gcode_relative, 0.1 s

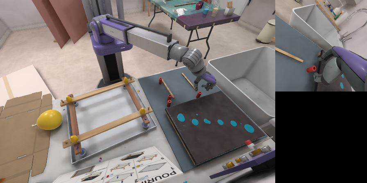R 806 403 89, 14 -3 -99, 26 97 0, 42, tips 15 19 122, 24 76 122, 7 76 123, -9 32 78, -18 32 70. Base. Camera 1147 -75 639, -62 19 -76, 32 95 -3

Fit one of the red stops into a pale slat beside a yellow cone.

G91 G1 X0.0 Y1.0 Z-7.1 A0.0 B0.0 C0.0 S30.9
M100 (thumb) 0.0 3.0 0.0
M100 (index) 0.0 -3.0 0.0
M100 (middle) 0.0 -4.0 0.0
